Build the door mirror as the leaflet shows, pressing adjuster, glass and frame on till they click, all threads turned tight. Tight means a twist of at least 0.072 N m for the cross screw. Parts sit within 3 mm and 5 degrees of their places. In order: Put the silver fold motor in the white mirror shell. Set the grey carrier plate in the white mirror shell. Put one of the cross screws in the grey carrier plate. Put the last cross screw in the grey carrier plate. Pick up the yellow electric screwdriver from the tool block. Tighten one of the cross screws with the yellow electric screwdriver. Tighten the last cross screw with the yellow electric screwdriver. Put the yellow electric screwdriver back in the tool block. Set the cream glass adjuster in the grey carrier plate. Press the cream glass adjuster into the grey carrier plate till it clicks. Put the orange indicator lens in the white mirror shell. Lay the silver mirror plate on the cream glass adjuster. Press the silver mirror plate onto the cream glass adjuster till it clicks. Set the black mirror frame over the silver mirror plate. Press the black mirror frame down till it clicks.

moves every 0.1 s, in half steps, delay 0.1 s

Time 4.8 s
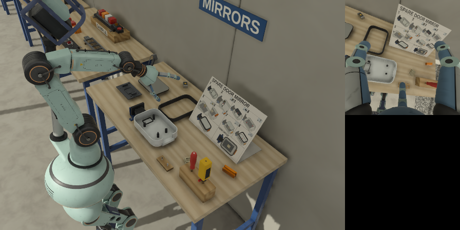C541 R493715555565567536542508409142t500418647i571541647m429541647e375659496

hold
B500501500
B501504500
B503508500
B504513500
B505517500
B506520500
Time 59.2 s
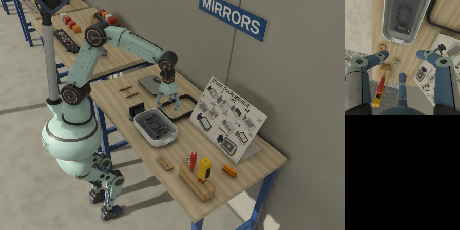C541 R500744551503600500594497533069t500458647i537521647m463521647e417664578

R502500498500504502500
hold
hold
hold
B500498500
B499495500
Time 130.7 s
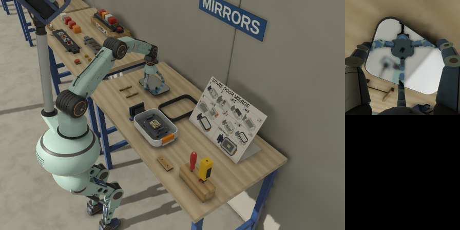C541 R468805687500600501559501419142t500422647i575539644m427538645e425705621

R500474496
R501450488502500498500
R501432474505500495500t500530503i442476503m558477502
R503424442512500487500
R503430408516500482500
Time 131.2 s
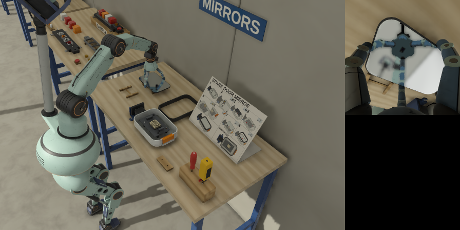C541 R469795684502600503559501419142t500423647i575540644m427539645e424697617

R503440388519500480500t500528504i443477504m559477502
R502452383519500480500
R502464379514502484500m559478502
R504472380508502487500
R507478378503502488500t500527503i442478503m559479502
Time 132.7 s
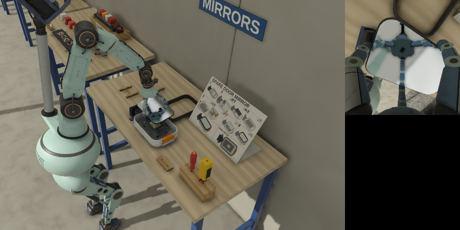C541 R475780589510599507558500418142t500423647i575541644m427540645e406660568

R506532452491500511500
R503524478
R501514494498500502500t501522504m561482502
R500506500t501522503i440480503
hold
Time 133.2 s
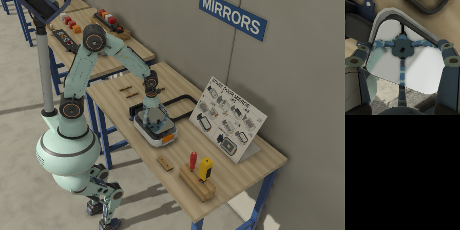C541 R476786577500600501558500418142t500423647i575541644m428540645e414663567

Rt501521503i439481503
R500500500
Rt501520504m561482502
hold
Rt501519504i438481503
hold
R498500500t501519503i438482503m562483502
R496504503t501518503
R493508505t501518503
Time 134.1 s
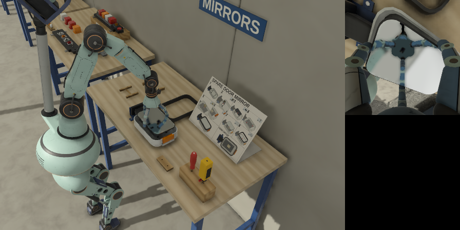C541 R476787577500600501558500418142t500423647i575541644m427540645e414664568

R496506503t501517503i437482502m562483501
Rt501517503
Rt501517503
Rt501516503i437483502m563484501
Rt501516503
Rt501516503
Rt501515503i436483502
R500500500t501515503
Rt501515503
Rt502515503i436484502
Rt502515503
R500500500t502515503
R502504500498498498500t502515503
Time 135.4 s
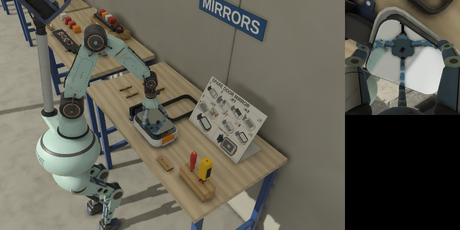C541 R475788578500600501558500418142t500423647i574542644m427540645e415664568

R502506500t502514503i435483502
R500508502t502514503
R498508500t502514503
R498506500t502514503
R500504500t502514503
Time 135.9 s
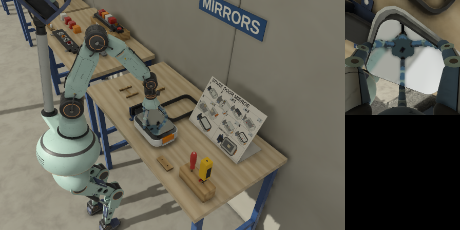C541 R475790578501600500559499419142t500423647i574542644m427540645e416664568

Rt502514503
Rt502514503
Rt502514503
R500500500500500500500t501511502i449482505m550482505
Rt500504501i484495505m515495505
R500498500t500499500i501501499m499501500
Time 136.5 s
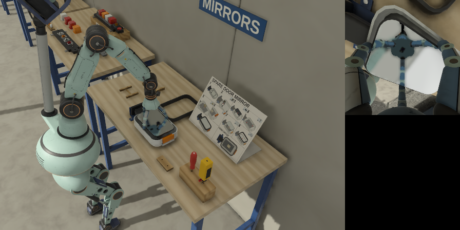C541 R475791578501600500558500419142t500423647i574542644m427540645e416665568

Rt500497500i503502498m498503499
Rt500496499i504503497m497503498
Rt500484492i510507491m492507493
Rt500487493i510507491m492507493
Ri505503496m496504496
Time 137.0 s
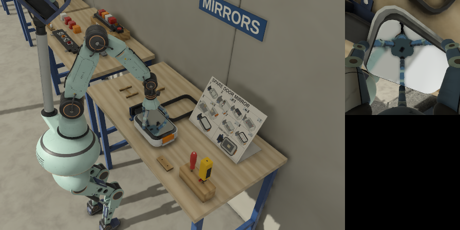C541 R475791578501600500558500419142t500413643i581547639m421545641e416665568

Ri498499502m500501499
Ri495497505m502499502
Rm501499501
R500498500
R500494500
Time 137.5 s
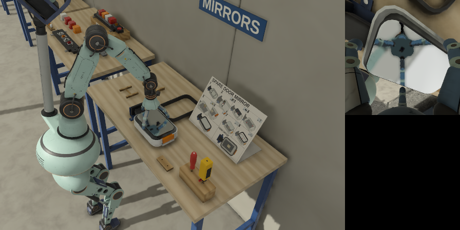C541 R475791578501600500559499419142t500407640i581547639m419547639e416665568

R500482500
R500472500
R500480500
hold
hold
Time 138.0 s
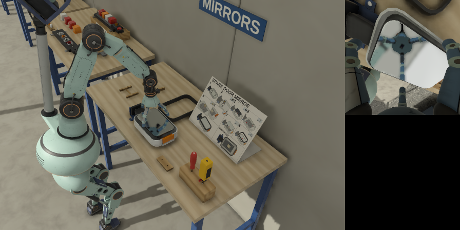C541 R475786578501600500558499419142t500407640i580547640m419546639e413663568

hold
hold
R502498496t500511507i490494507m510495507
R507498491
R512498485t500510506i490494506m510495507
R512500483500500502500t500508502i490494502m510494503
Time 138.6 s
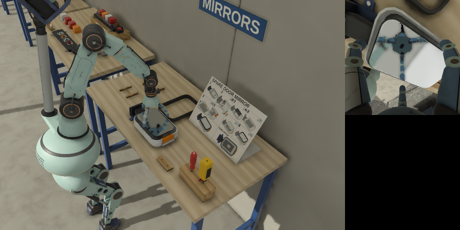C541 R476786577501600500559499419142t500414645i575543644m425544644e414663567

R512500481t500507501i490494501m511494501
R512498481i490494500m510494500
R512498483t500505500i490495500m509495500
R512498485t500508500i496498500m503498500
R509500489t500509500i496498500m504498500
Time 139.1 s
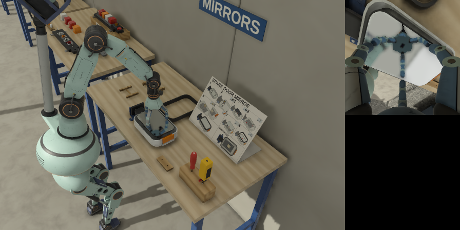C541 R479786572500600500559500419127t500425647i559534647m440535647e416664566

R507502491t500508500m503498500
R503508494t500504501i487492501m512493501
R500514498t500499500i499499500m502499500
R500514500t500501499
R500514500t500513500i487492500m514492500
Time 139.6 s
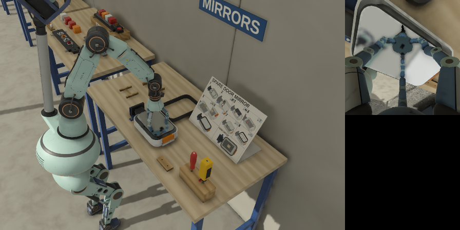C541 R481787570500600500559500419107t500434648i551530647m448530647e418665566

R500518500t500502499i505503499m496502499
R500522500i506503499m495502499
R500526500i507504499m495503499
R500528500t500498500i508505500m495503500
R500530500i509505500m494504500
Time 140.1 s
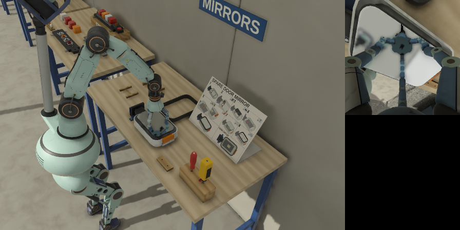C541 R481788570501600500559499419106t500437646i551530646m447530646e418665566

R500534500t500497500i510505500m494504501
Ri511506500m493504501
R500532500t500496500i512506500m493505501
R500520500i513507500m492505501
R500506500i514507500
R500492500t500497500i512506499m491506500
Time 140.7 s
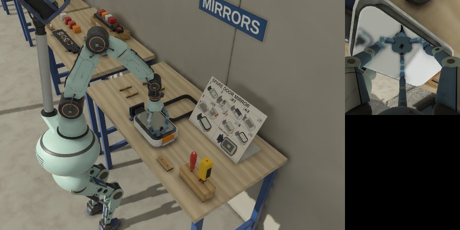C541 R481787570501600499559499419113t500435646i557533647m445532647e418665566

R500480500t500501500
R500482500t500509501i492496502m507496501
Rt500521501i473485503m526485501
Rt500499500i495497500m503498499
R500500500t500494500i499500499m498501499
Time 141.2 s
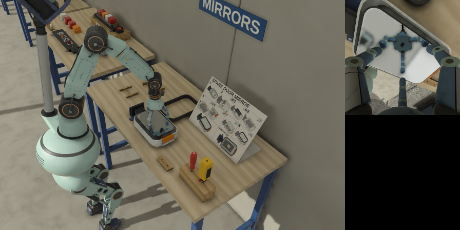C541 R481785570500600500559500419096t500446647i551529649m452528648e416664566

R500496502t500491499i502502498m500500498
R503482508500490496500t500505499i493496499m508495499
R506466519503476492500t500511499i491495499
R510466533504456486500t500514500i490494500m510494500
R515476546502440482500i490494500m510494500
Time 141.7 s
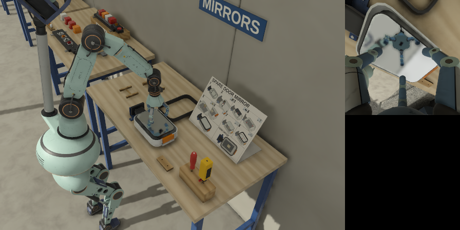C541 R482780573504600501568498427091t500445646i547527646m456526646e413663566

R516484552501434478500t500505500i489494500m510494500
R516488552499434478500t500503500i490494500m510494500
R516492552495432477500t500511500i490494500m510494500
R518494552493430477500t500512500i490494500m510494500
R520496555490430479500t500512500i491494500m504497500
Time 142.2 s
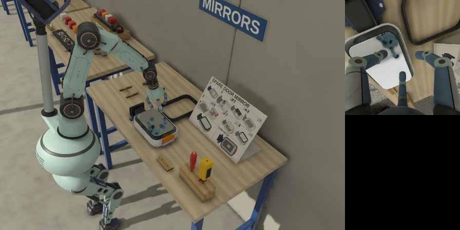C541 R487776588522597507596480482060t500458647i533519647m470518647e407661567

R519498557488430482500t500511500i496497500m504498500
R519500559486428484500t500505500i496498500m502499500
R521504559484426484500t500505500
R521508557481426488500t500507498i489494497m510494497
R521508559481426490500t500501500i499499500m501499500
